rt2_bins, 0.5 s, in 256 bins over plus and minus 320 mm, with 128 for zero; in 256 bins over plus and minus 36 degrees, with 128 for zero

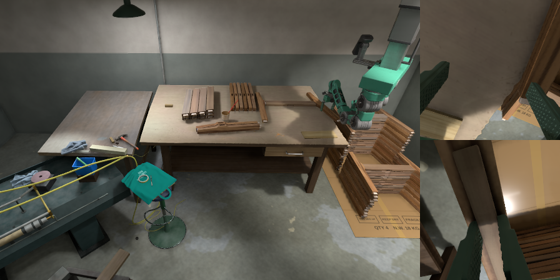R 219 -643 571, 0 0 -100, -76 -65 0, 20. L 350 -149 916, 0 0 -100, -58 -81 0, 104. Base. Camera -227 2105 2122, 53 -59 -60, -74 -67 0

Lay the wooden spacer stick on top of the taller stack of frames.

0 128 128 126 129 128 128 168 128 128 128 128 128 128 0 128 128 128
